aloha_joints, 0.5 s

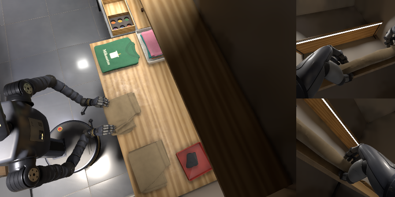R joints 13 5 -72 59 -105 -88 122, 489 -23 767, 96 -17 -20, 20 1 98, 38, tips 15 22 124, 21 74 125, 4 78 125, -12 73 121, -27 76 109. L joints 9 35 -63 70 -129 -72 173, 476 163 764, 87 -46 -18, -21 -1 -98, 30, tips 16 -20 124, 21 -60 122, 4 -69 123, -13 -74 122, -27 -76 110. Torso joints 696. Base. Camera 598 -270 2136, 15 29 -95, 96 -26 7
[0.164, 0.611, -1.108, 1.219, -2.252, -1.250, 3.012, 0.31, 0.016, -0.020, 0.124, 0.021, -0.060, 0.122, 0.004, -0.069, 0.123, -0.013, -0.074, 0.122, -0.027, -0.076, 0.110, 0.232, 0.082, -1.249, 1.034, -1.832, -1.534, 2.128, 0.40, 0.015, 0.022, 0.124, 0.021, 0.074, 0.125, 0.004, 0.078, 0.125, -0.012, 0.073, 0.121, -0.027, 0.076, 0.109, 0.696, 0.000, 0.000, 0.000]

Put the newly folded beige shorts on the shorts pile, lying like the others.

[0.157, 0.622, -1.104, 1.245, -2.246, -1.247, 3.005, 0.09, 0.019, -0.059, 0.112, 0.021, -0.051, 0.120, 0.004, -0.059, 0.122, -0.013, -0.062, 0.122, -0.028, -0.064, 0.110, 0.228, 0.091, -1.249, 1.053, -1.830, -1.528, 2.115, 0.16, 0.016, 0.038, 0.121, 0.021, 0.064, 0.124, 0.004, 0.069, 0.124, -0.012, 0.067, 0.122, -0.027, 0.069, 0.109, 0.697, 0.000, 0.000, 0.000]
